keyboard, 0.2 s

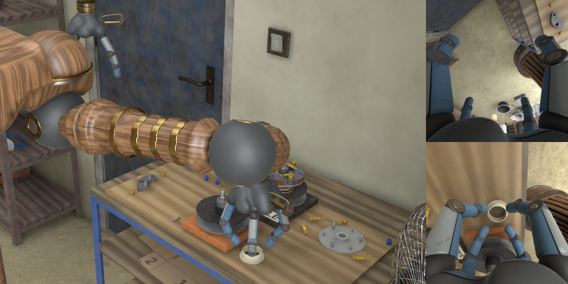R 121 838 1190, 0 100 0, -99 0 13, 61, tips 0 -41 179, 41 -1 179, 0 41 179, -41 0 179. L -386 587 1787, 0 100 0, 87 0 -50, 195, tips 0 110 179, 110 0 179, 0 -110 179, -110 0 179. Camera 900, 1 43 90, 100 -2 0

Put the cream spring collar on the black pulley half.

R> f9
